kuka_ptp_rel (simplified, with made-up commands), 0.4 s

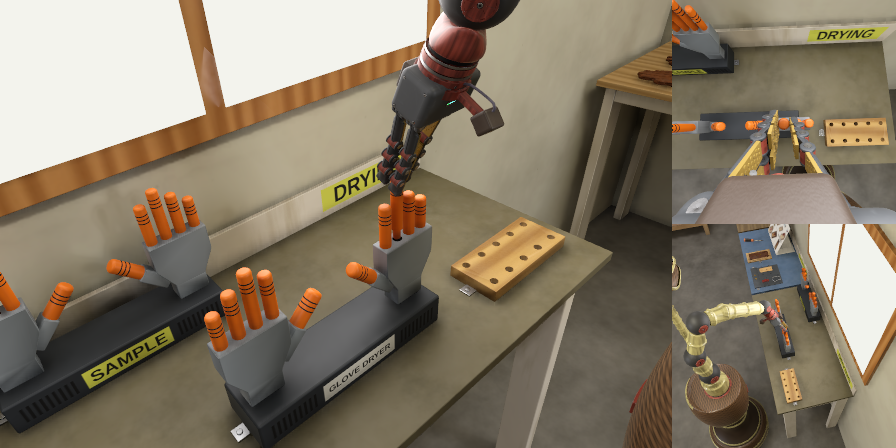R joints -23 -4 17 109 -18 37 40, 555 173 305, 40 -3 -92, -7 -100 0, 17. Torso joints 249. Base. Camera 162 642 651, 62 -53 -57, -69 -72 -8

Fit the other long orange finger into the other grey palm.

PTP_REL {A1 -0.06, A2 0.63, A3 1.30, A4 0.58, A5 -1.13, A6 -2.33, A7 1.43}
GRIP(10.2)
